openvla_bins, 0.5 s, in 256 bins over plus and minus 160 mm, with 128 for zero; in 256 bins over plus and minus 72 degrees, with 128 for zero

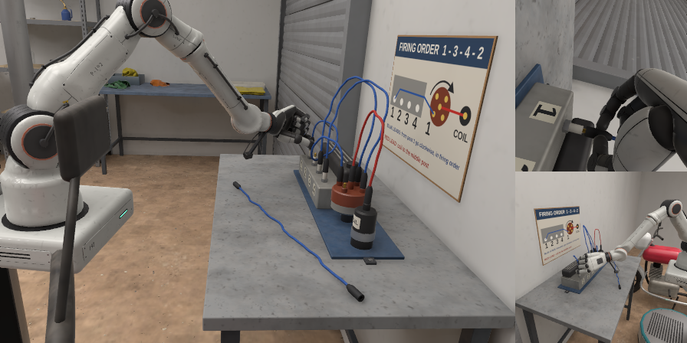R 193 -100 1343, 91 38 18, 1 -44 90, 0, tips 23 50 154, 28 79 157, 9 64 89, -15 61 79, -31 60 71. Base. Camera 474, 4 -94 -33

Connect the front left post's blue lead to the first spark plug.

128 134 130 129 128 128 1 128 128 128 128 128 128 128 128 128 128 128 128 128 128 128 128 128 128
